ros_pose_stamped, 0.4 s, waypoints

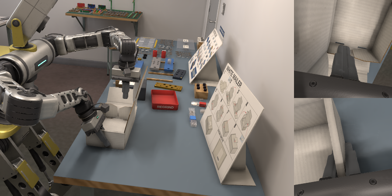R 427 -160 26, 55 -1 -83, -1 -100 0, 9. L 460 15 148, 0 0 -100, -100 2 0, 0. Base. Camera 654 -1107 677, -8 90 -43, 99 12 7
right_pose: {position: {x: 0.4268, y: -0.1602, z: 0.0261}, orientation: {x: 0.957, y: -0.007, z: 0.288, w: 0.001}}
right_gripper: {position: 0.0091}
left_pose: {position: {x: 0.4595, y: 0.0147, z: 0.1479}, orientation: {x: 0.700, y: -0.714, z: 0.002, w: 0.001}}
left_gripper: {position: 0.0000}
base: {forward: 0.0000, left: 0.0000, turn_left: 0.000}

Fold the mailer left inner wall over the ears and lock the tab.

right_pose: {position: {x: 0.4286, y: -0.1615, z: 0.0191}, orientation: {x: 0.956, y: -0.011, z: 0.294, w: 0.002}}
right_gripper: {position: 0.0000}
left_pose: {position: {x: 0.5389, y: -0.0029, z: 0.1333}, orientation: {x: 0.700, y: -0.714, z: 0.002, w: 0.000}}
base: {forward: 0.0000, left: 0.0001, turn_left: 0.000}
